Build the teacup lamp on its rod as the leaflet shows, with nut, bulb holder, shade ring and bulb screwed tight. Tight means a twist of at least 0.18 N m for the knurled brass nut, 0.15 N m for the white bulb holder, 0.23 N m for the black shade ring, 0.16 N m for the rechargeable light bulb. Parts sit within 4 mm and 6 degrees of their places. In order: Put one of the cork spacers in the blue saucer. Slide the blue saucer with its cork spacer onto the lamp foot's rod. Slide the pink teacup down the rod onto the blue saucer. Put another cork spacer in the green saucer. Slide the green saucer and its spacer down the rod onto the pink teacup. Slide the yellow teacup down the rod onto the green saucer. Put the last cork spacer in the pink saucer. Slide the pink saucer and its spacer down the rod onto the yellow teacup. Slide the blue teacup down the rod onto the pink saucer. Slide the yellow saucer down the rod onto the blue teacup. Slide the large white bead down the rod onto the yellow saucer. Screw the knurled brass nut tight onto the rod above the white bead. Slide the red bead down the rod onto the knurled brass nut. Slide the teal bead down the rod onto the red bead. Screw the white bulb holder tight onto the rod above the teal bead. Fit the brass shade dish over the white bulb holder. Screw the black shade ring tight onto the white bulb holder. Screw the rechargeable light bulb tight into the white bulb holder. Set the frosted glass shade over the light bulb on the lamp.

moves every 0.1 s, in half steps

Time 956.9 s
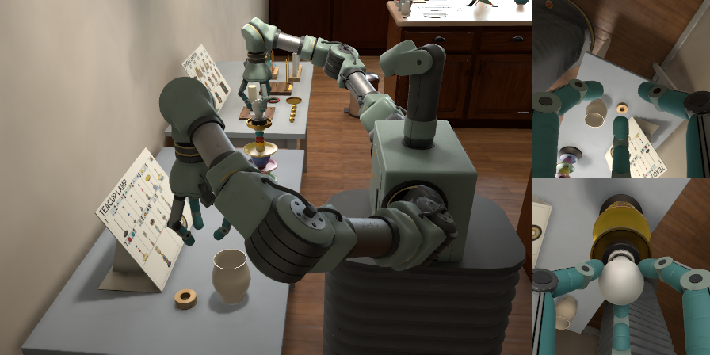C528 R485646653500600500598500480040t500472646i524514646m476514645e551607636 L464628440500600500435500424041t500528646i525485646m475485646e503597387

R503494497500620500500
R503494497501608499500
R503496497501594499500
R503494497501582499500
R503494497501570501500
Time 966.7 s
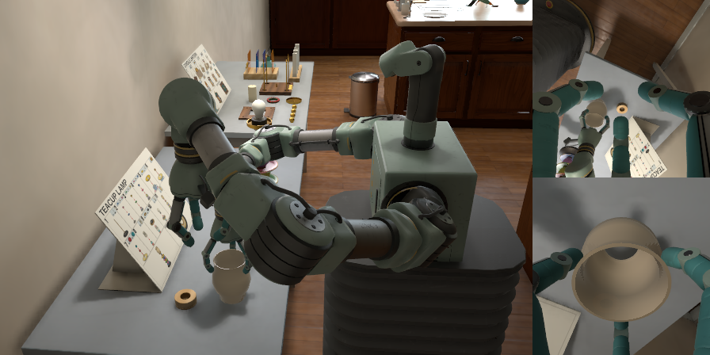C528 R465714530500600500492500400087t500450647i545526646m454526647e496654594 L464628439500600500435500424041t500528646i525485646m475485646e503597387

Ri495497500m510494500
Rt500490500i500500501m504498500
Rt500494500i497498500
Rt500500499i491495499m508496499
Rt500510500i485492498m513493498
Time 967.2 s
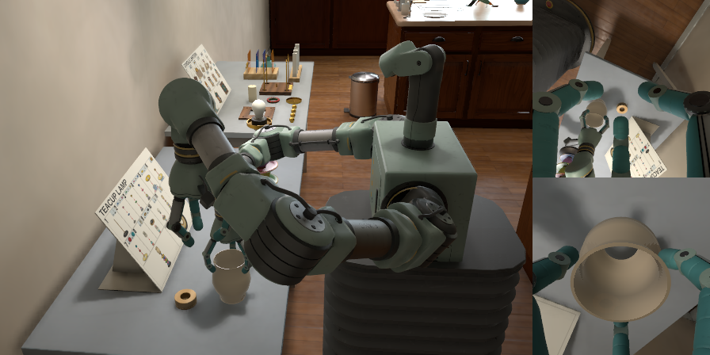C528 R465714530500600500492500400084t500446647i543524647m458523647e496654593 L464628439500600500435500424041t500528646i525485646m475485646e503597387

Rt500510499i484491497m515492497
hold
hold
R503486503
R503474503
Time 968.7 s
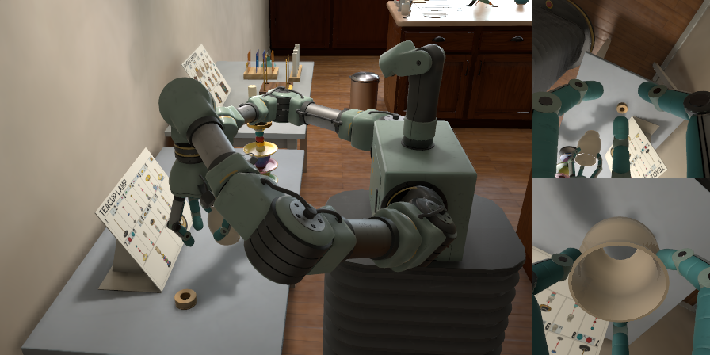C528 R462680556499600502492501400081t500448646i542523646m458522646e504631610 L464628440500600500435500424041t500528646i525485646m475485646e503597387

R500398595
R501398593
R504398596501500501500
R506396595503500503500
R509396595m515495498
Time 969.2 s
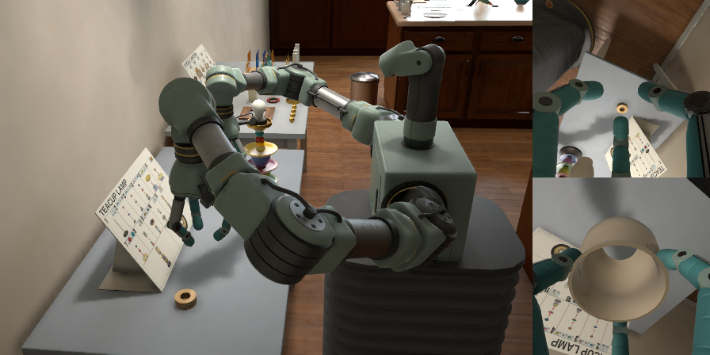C528 R462659576497600503492503400081t500448646i542523646m458522646e515616619 L464628440500600500435500424041t500528646i525485646m475485646e503597387

R513396593
R516396593
R517396592504502501500
R520396592
R523396592
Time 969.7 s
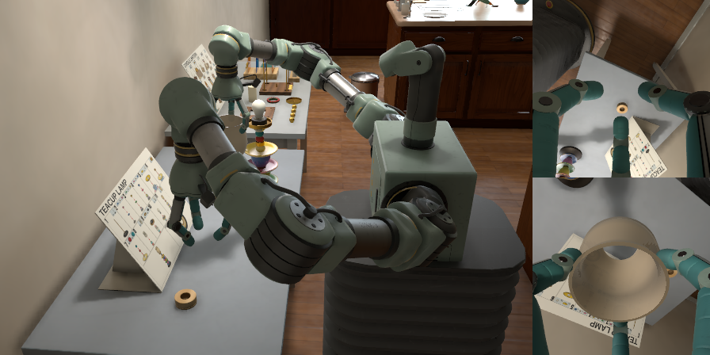C528 R465637597497600504491504400081t500448646i542523646m459523646e527602623 L464628440500600500435500424041t500528646i525485646m475485646e503597387

R524396590503500503500
R527396590
R528396589
R532398590504500501500
R535400590
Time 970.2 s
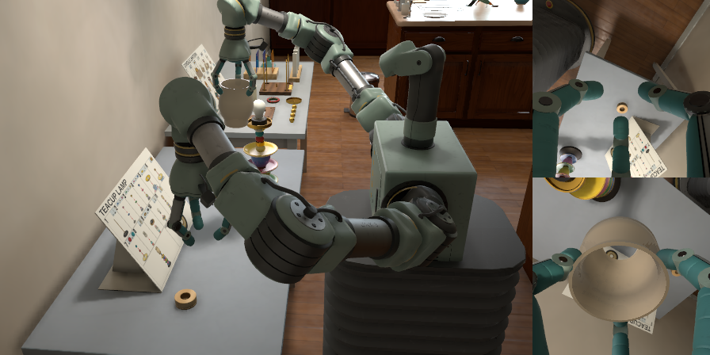C528 R470616617495600505491505401081t500448646i542523646m459523646e536589621 L464628440500600500435500424041t500528646i525485646m475485646e503597387

R541408593504500501500
R548428600504500501500
R554452605
R555478604504500501500
R552494593503500503500
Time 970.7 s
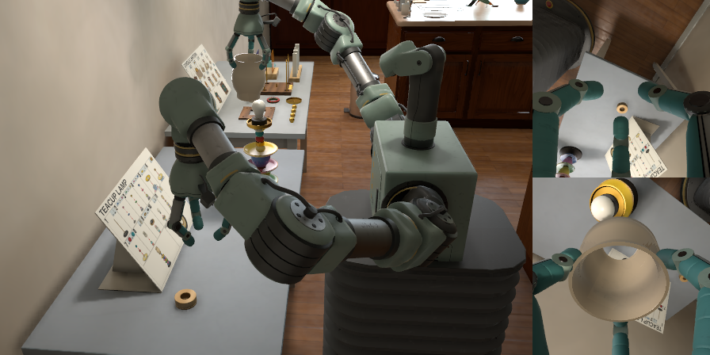C528 R480605638494600507491506401081t500448646i542523646m459523646e543580618 L464628440500600500435500424041t500528646i525485646m475485646e503597387

R544506576
R538510559
R526514542503500500500
R522516529
R513512515503500500500
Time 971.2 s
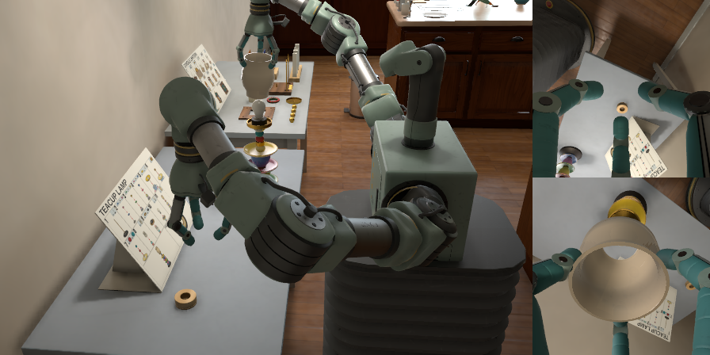C528 R486608650494599508491507401081t500448646i542523646m459523646e548583623 L464628440500600500435500424041t500528646i525485646m475485646e503597387

hold
Ri484495497
hold
hold
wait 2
R504496493
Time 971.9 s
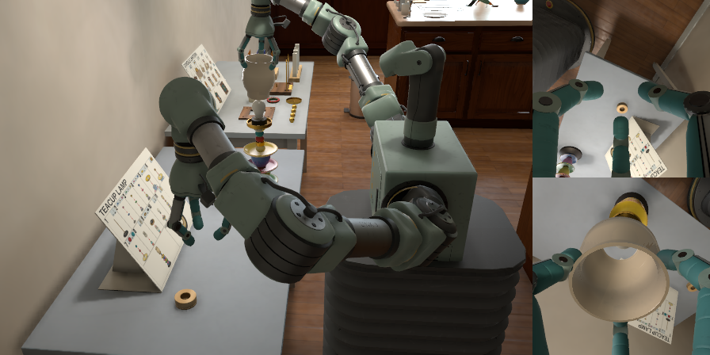C528 R487609651494599508491508401081t500449646i541523646m458523646e549584624 L464628440500600500435500424041t500528646i525485646m475485646e503597387

hold
R504494493
hold
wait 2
R503508497
R501522499499500499500
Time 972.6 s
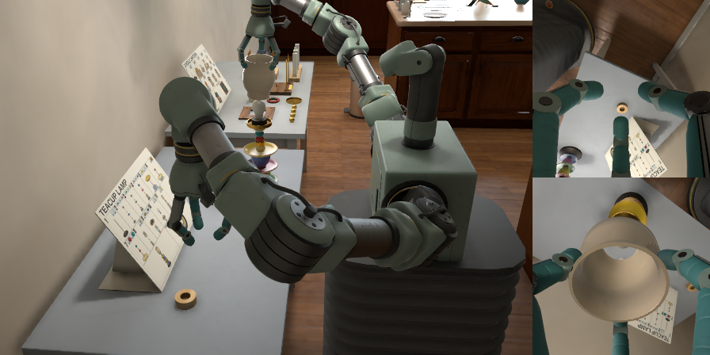C528 R487609650494599508491508401081t500449646i541523646m458523646e550584624 L464628440500600500435500424041t500528646i525485646m475485646e503597387

R500538500496500499500
R499548504494500497500
R497554506493500496500
R497556506494500494500
R497554503494500494500t500506500i485494497m516495497
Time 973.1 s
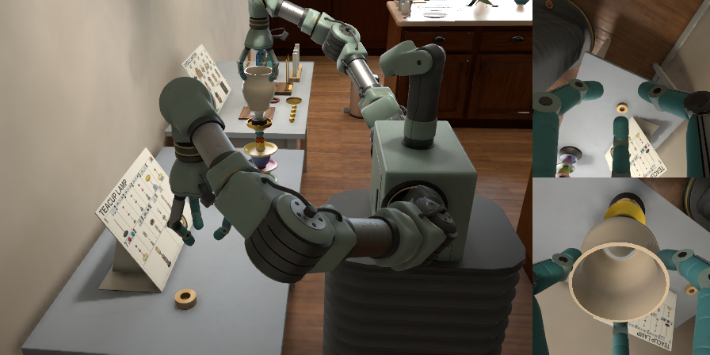C528 R486620651496600505491504400081t500449646i541523646m458523646e549590628 L464628440500600500435500424041t500528646i525485646m475485646e503597387

R499548501494500494500
R499536501
R500528500496500499500
R501520499
R501516499
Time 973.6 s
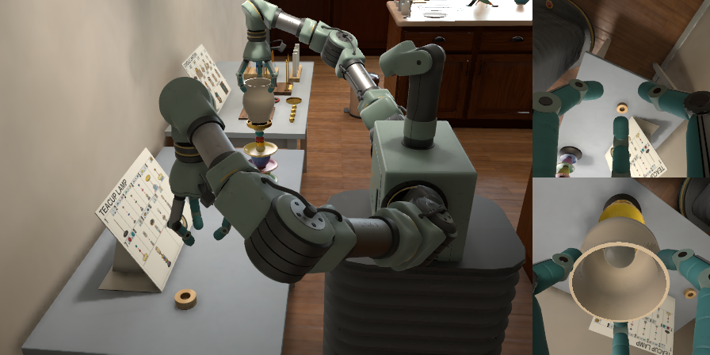C528 R485630652499600501491501400081t500449646i541523646m459523646e549596631 L464628440500600500435500424041t500528646i525485646m475485646e503597387

R501512499500500500500
R503512497499500499500
R503510497
R503506497
R503502497
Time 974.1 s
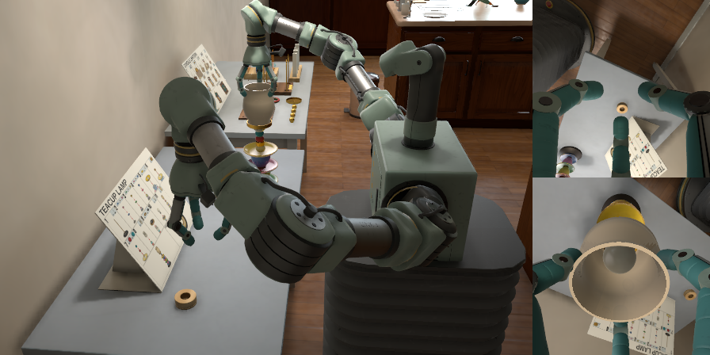C528 R485633652500600500491500400081t500449646i541523646m459523646e549598632 L464628440500600500435500424041t500528646i525485646m475485646e503597387

R503500497t500505500i488495499m512497499
Rt500502500i496498500m504499500
Rt500499500i501500500m499500500
R503496497t500498500i502501500m498501500
Rt500496500i502502500m497501500
Rt500496500i503502500m497502500
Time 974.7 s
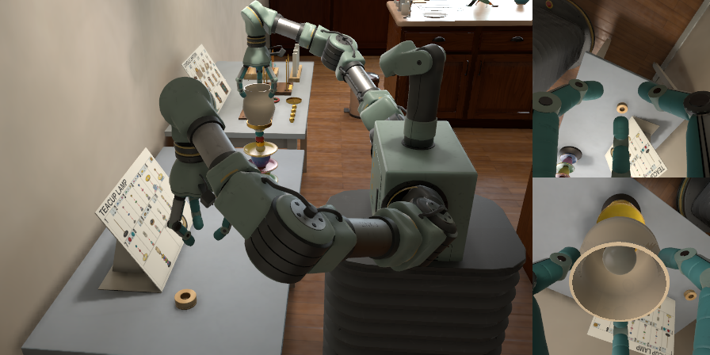C528 R485634652500600500491500400087t500446647i544525647m456524647e549598632 L464628440500600500435500424041t500528646i525485646m475485646e503597387

Rt500491500i509506500m490506500
Rt500494500m492506500
hold
hold
hold
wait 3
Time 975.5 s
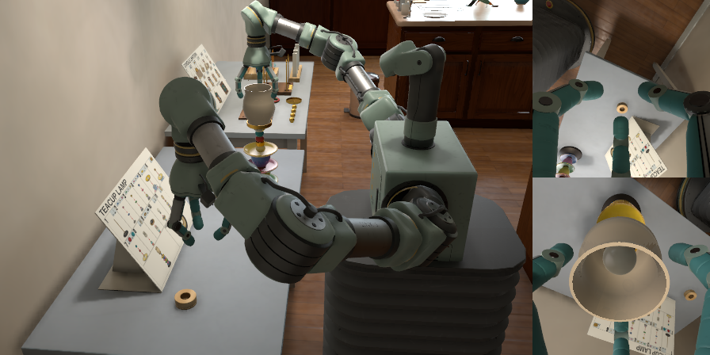C528 R485634652500600500491500400105t500439647i553530647m448530647e549598632 L464628440500600500435500424041t500528646i525485646m475485646e503597387

R503476497
R503454497
R503436489
R501434473
R499442443
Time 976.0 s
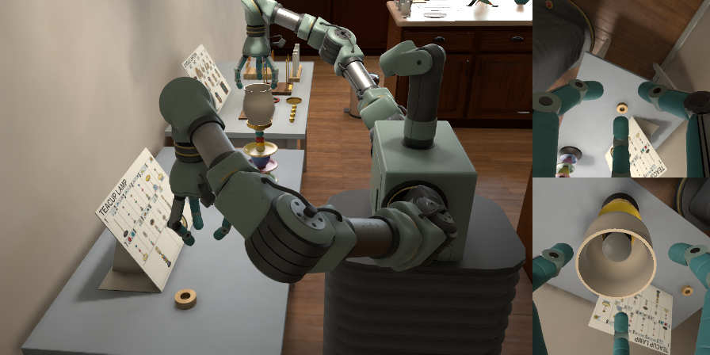C528 R485624650499600500491500400105t500439647i553530647m448530647e547593628 L464628440500600500435500424041t500528646i525485646m475485646e503597387

R499454415
R497466394
R497476383
R497486385
R498496390
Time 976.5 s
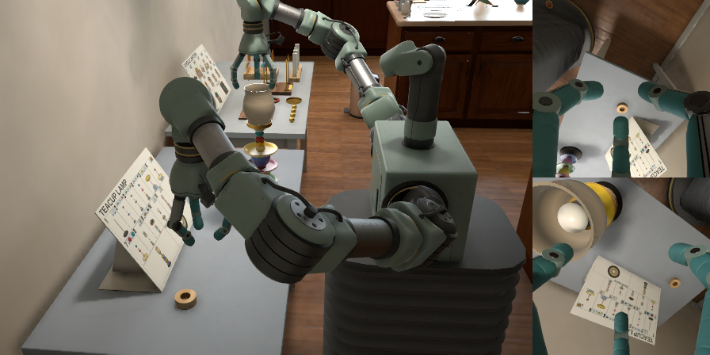C528 R484618628499600501491501400105t500439647i553530647m448530647e548589627 L464628440500600500435500424041t500528646i525485646m475485646e503597387

R499502404
R499504415e477514500
R499506426
R499506438
R501504456
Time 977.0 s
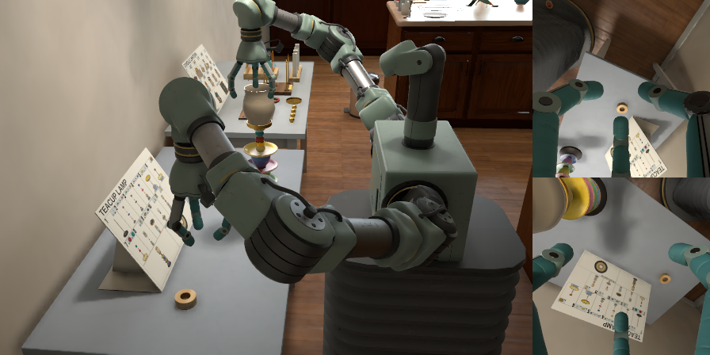C528 R483620612500600501491501400105t500439647i553530647m448530647e545591627 L464628440500600500435500424041t500528646i525485646m475485646e503597387

hold
hold
hold
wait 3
R501498501
hold
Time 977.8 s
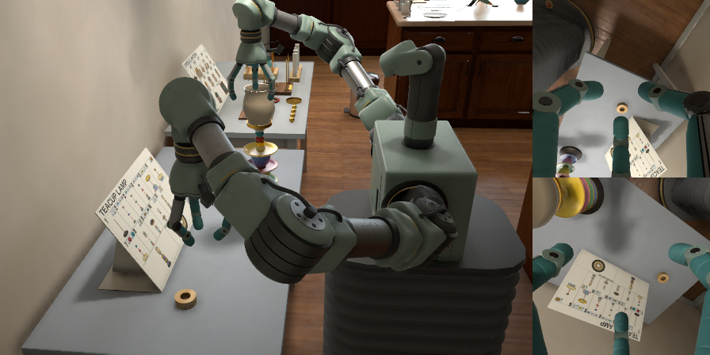C528 R483620610500600500491500400105t500439647i553530647m448530647e544591627 L464628440500600500435500424041t500528646i525485646m475485646e503597387

hold
hold
hold
hold
hold
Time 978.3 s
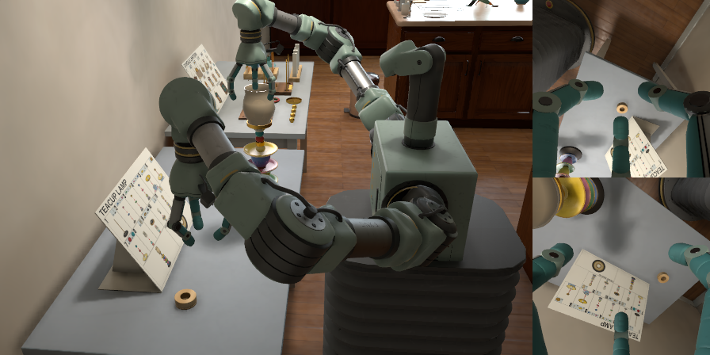C528 R483620610500600500491500400105t500439647i553530647m448530647e544591627 L464628440500600500435500424041t500528646i525485646m475485646e503597387

hold
hold
hold
hold
hold
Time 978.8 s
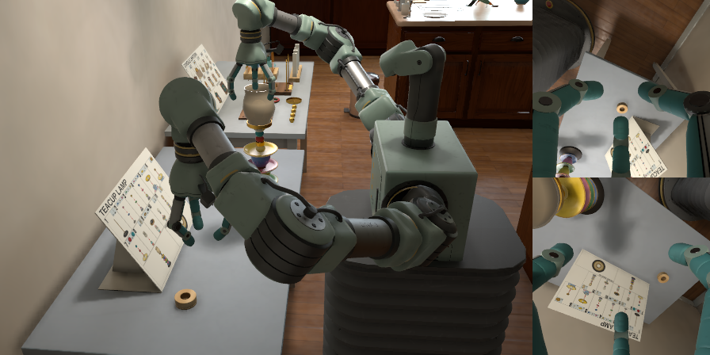C528 R483620610500600500491500400105t500439647i553530647m448530647e544591627 L464628440500600500435500424041t500528646i525485646m475485646e503597387

done
